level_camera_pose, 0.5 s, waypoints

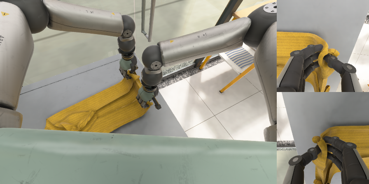R 46 601 263, -1 100 0, -87 -1 -49, 6, tips 0 -11 143, 23 10 145, 0 13 146, -23 10 145. L -52 603 440, 0 100 1, 87 0 49, 4, tips 0 9 142, 23 -8 145, 0 -13 147, -23 -8 145. Base. Head 3 62. Camera 710, 0 88 47, 100 0 0
R511650316499600500413499451006t500500500i500500500m500500500r500500500 L487651360500600501587500549004t500500500i500500500m500500500r500500500 B500500500 E500500

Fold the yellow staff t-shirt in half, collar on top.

R503640311496600499412496453000t500507497i500498500m500494498r500497499 L478641355497600500588503548000t500494497i500502499m500507497r500502499
